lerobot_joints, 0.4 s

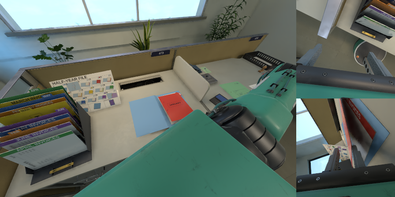R joints 20 91 -112 100 74 78 -95, 246 -546 64, 93 29 -21, -23 2 -97, 30. L joints -13 110 19 101 110 -92 17, 481 536 434, 0 0 -100, 0 -100 0, 110. Torso joints 682. Base. Head -34 50. Camera 116 -44 719, 53 -36 -77, -56 -83 0
{"right_j1.pos": 19.6, "right_j2.pos": 90.6, "right_j3.pos": -112.3, "right_j4.pos": 100.4, "right_j5.pos": 74.4, "right_j6.pos": 77.8, "right_j7.pos": -95.5, "right_grip.pos": 27, "left_j1.pos": -12.6, "left_j2.pos": 109.7, "left_j3.pos": 18.9, "left_j4.pos": 100.9, "left_j5.pos": 109.9, "left_j6.pos": -91.6, "left_j7.pos": 16.6, "left_grip.pos": 100, "t1.pos": 682.4, "forward.pos": 0.0, "left.pos": 0.0, "turn_left.pos": 0.0, "pan.pos": -34.0, "tilt.pos": 50.0}

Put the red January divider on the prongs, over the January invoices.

{"right_j1.pos": 21.0, "right_j2.pos": 96.5, "right_j3.pos": -108.6, "right_j4.pos": 106.5, "right_j5.pos": 75.8, "right_j6.pos": 56.1, "right_j7.pos": -98.7, "right_grip.pos": 27, "left_j1.pos": -12.6, "left_j2.pos": 109.7, "left_j3.pos": 18.9, "left_j4.pos": 100.9, "left_j5.pos": 110.0, "left_j6.pos": -91.5, "left_j7.pos": 16.6, "left_grip.pos": 100, "t1.pos": 682.5, "forward.pos": 0.0, "left.pos": -0.1, "turn_left.pos": 0.0, "pan.pos": -33.9, "tilt.pos": 50.0}
